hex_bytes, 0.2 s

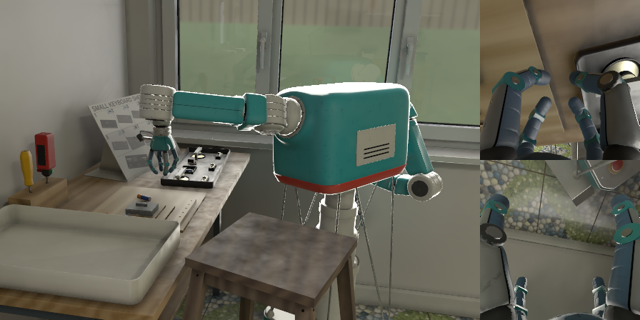R 444 738 1695, 0 100 -3, -73 2 69, 126, tips 0 -73 123, 72 0 123, 0 72 123, -72 0 123. L -250 493 1503, 1 100 0, -41 0 91, 33, tips 0 23 123, 23 0 123, 0 -23 123, -24 0 123. Base. Camera 1291, 1 29 96, 100 -3 0

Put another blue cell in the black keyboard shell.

80080080080080080000080080080080080080080080080080080080098965F8147FD7FC8CCBC7800800800800800800800800800800800800800800800
